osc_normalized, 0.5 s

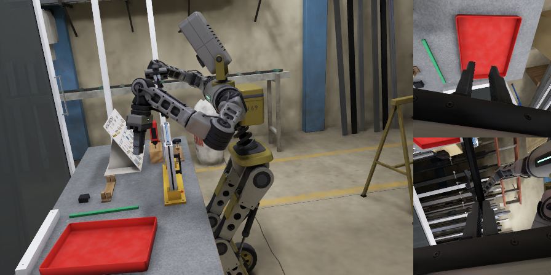R 322 -191 1200, -3 97 -26, -100 -4 0, 4. L 425 401 1062, 21 14 -97, 32 92 20, 24. Base. Camera 352 1511 1436, -14 -94 -31, -98 17 -8

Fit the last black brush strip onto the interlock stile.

[0.000, 0.007, 0.000, 0.000, 0.000, 0.000, 1.00, -0.006, 0.005, 0.000, 0.000, 0.000, 0.000, 0.56, 0.000, 0.000, -0.048]
